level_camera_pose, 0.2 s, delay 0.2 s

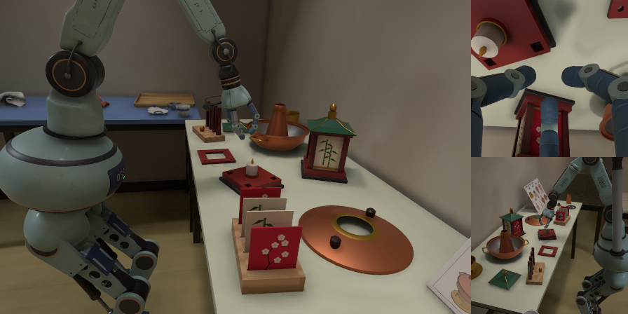R 40 271 885, 29 96 2, 29 -11 95, 28, tips 0 -23 146, 19 11 146, -19 11 145. Base. Camera 411, 2 37 93, 100 -5 0
R510568471529596502529489595028t500500500i500500500m500500500 B500500500

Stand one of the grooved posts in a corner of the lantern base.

R503563494534594509501490600027i500500501m500500501
